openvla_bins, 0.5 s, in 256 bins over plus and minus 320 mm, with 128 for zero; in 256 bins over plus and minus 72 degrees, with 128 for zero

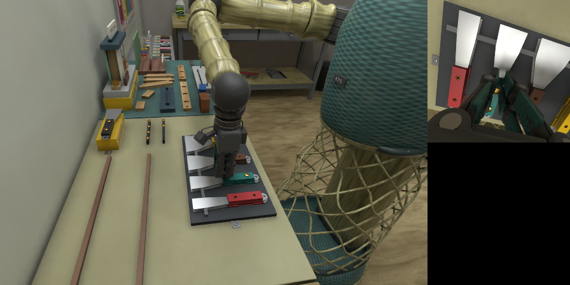R 27 74 681, -5 81 59, -16 -59 79, 12. Base. Camera 523, 4 -81 -59

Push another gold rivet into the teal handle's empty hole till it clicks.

129 129 129 128 128 128 16 128 128 128
